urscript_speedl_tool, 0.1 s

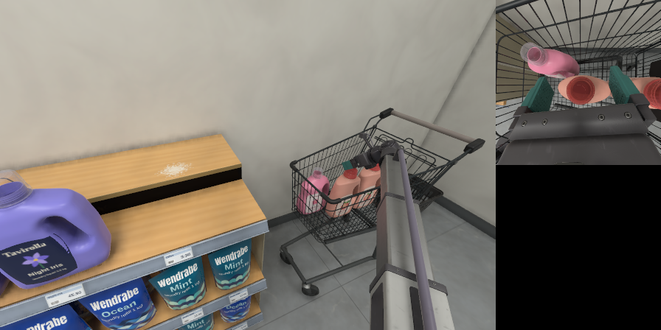R 497 559 823, -39 71 58, 83 0 56, 94. Base. Camera 1382, 0 57 82, 100 0 0

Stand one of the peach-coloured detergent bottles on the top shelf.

speedl(in_tool([-0.071, 0.001, 0.072, 0.00, 0.00, 0.00]), a=5)
rq_move(0)
set_base([0.000, 0.000, 0.00])
